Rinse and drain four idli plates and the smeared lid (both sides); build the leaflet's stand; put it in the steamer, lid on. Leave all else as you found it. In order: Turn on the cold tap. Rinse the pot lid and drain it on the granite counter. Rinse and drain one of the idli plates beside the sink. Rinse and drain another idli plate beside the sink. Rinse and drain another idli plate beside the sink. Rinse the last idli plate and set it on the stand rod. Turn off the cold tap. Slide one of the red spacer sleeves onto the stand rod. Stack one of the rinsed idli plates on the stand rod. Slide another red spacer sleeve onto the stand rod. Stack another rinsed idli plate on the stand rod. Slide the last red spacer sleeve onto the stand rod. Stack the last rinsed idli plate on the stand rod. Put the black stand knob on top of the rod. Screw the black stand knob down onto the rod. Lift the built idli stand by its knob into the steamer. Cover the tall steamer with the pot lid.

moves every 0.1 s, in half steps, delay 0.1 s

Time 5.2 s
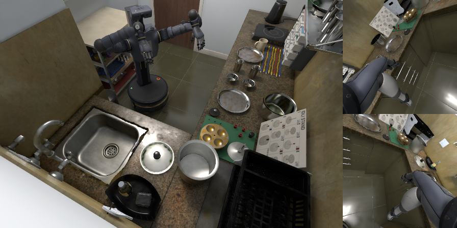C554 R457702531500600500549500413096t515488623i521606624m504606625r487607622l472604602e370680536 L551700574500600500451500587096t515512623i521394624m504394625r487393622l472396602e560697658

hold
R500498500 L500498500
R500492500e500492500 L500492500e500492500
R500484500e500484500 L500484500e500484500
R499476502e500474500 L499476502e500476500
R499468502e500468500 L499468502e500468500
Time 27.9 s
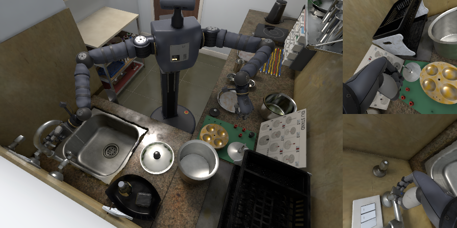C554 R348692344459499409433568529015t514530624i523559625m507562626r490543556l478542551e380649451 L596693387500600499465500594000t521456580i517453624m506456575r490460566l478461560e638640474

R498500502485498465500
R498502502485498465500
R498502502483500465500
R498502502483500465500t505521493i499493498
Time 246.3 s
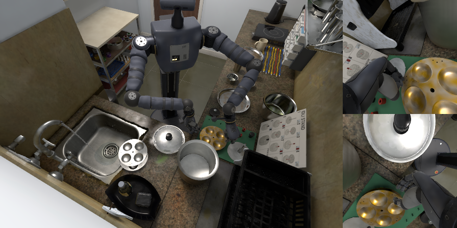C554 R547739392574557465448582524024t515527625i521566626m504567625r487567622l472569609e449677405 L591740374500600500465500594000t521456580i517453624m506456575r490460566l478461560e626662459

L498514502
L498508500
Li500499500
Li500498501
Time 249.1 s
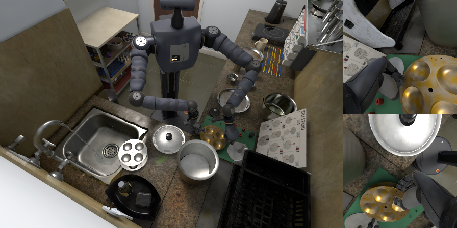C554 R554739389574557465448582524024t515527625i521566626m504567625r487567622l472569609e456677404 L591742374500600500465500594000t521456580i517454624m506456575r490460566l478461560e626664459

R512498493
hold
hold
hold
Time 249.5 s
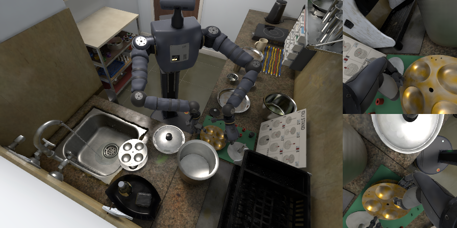C554 R555739388574557465448582524024t515527625i521566626m504567625r487567622l472569609e458677404 L591742374500600500465500594000t521456580i518454624m506456575r490460566l478461560e626664459

Li499497501
hold
Rt500507500i500494500m500495500r500495500l500495500
Li499497501
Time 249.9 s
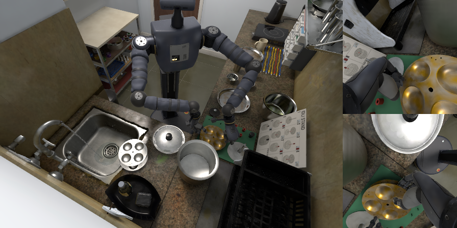C554 R555739388574557465448582524022t515528625i521565626m504566625r487566622l472568609e457677404 L591742374500600500465500594000t521456580i517453624m506456575r490460566l478461560e626664459

Rt500507500i500494500m500495500r500495500l500495500 Li499497501
Rt500506500i500494500m500494500r500494500l500495500 Li499497501
Rt500506500i500494500m500495500r500495500l500495500
Rt500506500i500494500m500494500r500494500l500495500
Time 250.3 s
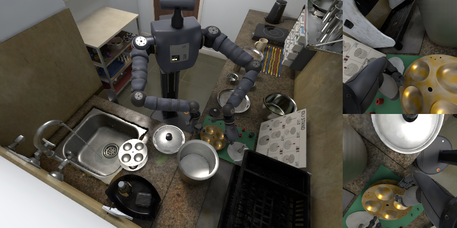C554 R555739388574557465448582524006t515537625i521557626m504558626r487559622l472561609e457677404 L591742374500600500465500594000t521456580i517451625m506456575r490460566l478461560e626664459

Rt500506499i500493499m500494499r500494500l500495500
Rt500502499i499498499m500494499r500494500l500495500
Rt500508497i499496498m500499499r500498499l500492500
Rt503526489i499488495m500496497r501496498 Li500501500
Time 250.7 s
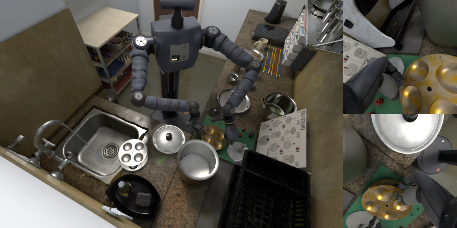C554 R555739388574557465448582524001t515537625i521554625m504554625r487554623l472555610e457677404 L591742374500600500465500594000t521456580i517450625m506456575r490460566l478461560e626664459

Rt505541478i498480491m501492495r501494497l501498499 Li500502499
Rt507546472i498476488m501489494r501493497l503497499
Li500502499
Rt506543473l502498499 Li500501500
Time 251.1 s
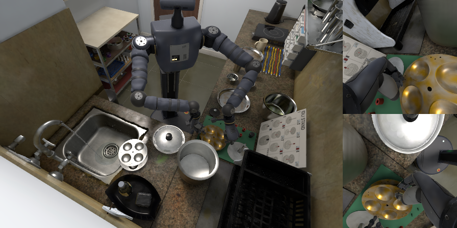C554 R555739388575557465449582524000t515541624i521553625m505554625r487555622l471552610e457677404 L591742374500600500465500594000t521456580i517452624m506456575r490460566l478461560e626664459

Rr501492497l503497499 Li500502500
hold
L500486502i500501500
L500448502e512466505
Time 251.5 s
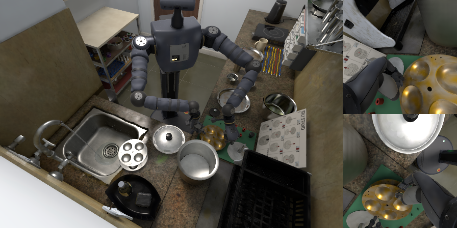C554 R555739388575556465449583523000t515541624i521553625m505554625r487554622l471551609e457677404 L591741374500600500465500594000t521456580i517453624m506456575r490460566l478461560e626663459

L502414502i500499500
L505404510
R498498500500500496500 L510408521
R494488502493500482500 L514410533i500498501e531454536
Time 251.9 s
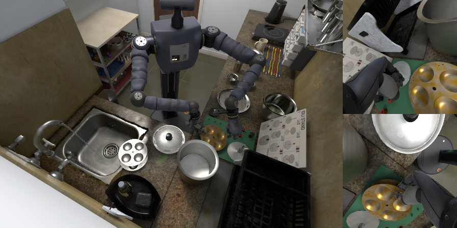C554 R555739388576555465450583523000t515542624i521553625m505554625r487553622l471551609e456677405 L592722376501600500465501593000t521456580i518455624m506456575r490460566l478461560e631654463

R490480505488502473500 L519412539i500498501e533452544
R488476507486502467500e468508506 L519414543e529456546
R488474507483500465500t505541474i498474486r502493497e437524517 L515428537e523466538
R484470507483498463500 L507460520
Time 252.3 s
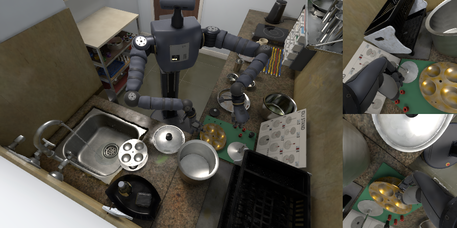C554 R554733389585533460470594514000t516542624i521554626m505552624r488550621l473549609e445680407 L596705385500600499465501593000t521456580i518453624m506456575r490460566l478461560e637645471

R480468507483500463500m500492496r501497499l499500500 L502488506
R478462508483500463500
R479468510486500469500
R488480507
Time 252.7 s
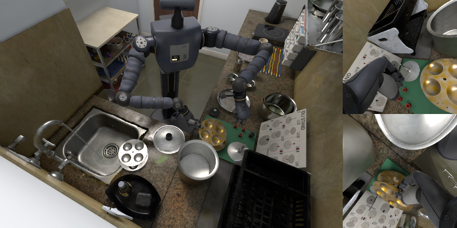C554 R549725390590506458495600503000t516542624i521554626m504552623r488549621l472549609e431686413 L596703385500600500465500594000t521456580i518453624m506456575r490460566l478461560e637644472

hold
hold
hold
R500500500500500498500
